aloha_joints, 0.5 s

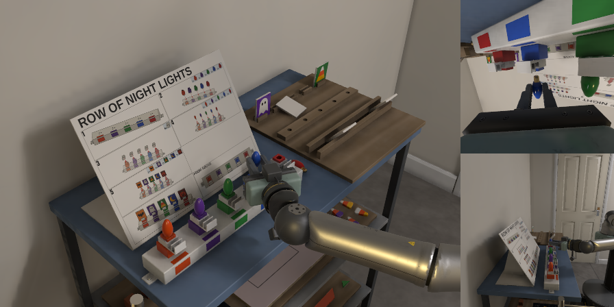R joints -65 101 -92 73 18 48 -93, 719 122 979, 56 -83 -10, 83 56 0, 21. Torso joints 538. Base. Camera 493 1015 1703, 24 -76 -61, -95 -30 0
[-1.130, 1.765, -1.607, 1.276, 0.306, 0.834, -1.630, 0.19, 0.538, 0.000, 0.000, 0.000]

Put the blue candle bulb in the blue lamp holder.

[-1.128, 1.779, -1.611, 1.265, 0.296, 0.842, -1.625, 0.15, 0.538, 0.000, 0.000, 0.000]
